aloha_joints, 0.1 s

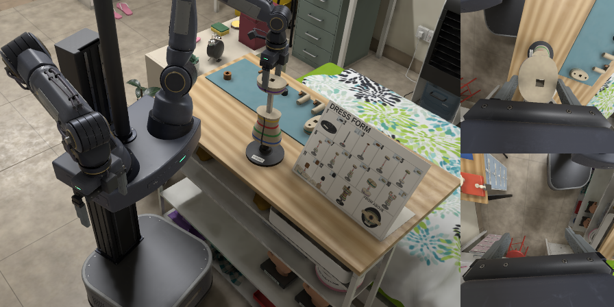R joints 19 -6 2 93 -19 87 -18, 323 -399 433, 0 0 -100, 0 100 0, 110. L joints 24 -5 2 107 -17 72 -17, 316 384 348, -1 -4 -100, -1 100 -4, 76. Torso joints 583. Base. Camera 980 -887 1320, -40 62 -68, 83 56 3
[0.428, -0.080, 0.037, 1.867, -0.303, 1.253, -0.298, 0.69, 0.338, -0.109, 0.030, 1.628, -0.329, 1.517, -0.307, 1.00, 0.583, 0.000, 0.000, 0.000]

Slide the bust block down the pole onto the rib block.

[0.438, -0.057, 0.021, 1.896, -0.297, 1.204, -0.311, 0.67, 0.338, -0.109, 0.030, 1.628, -0.329, 1.516, -0.307, 1.00, 0.583, 0.000, 0.000, 0.000]
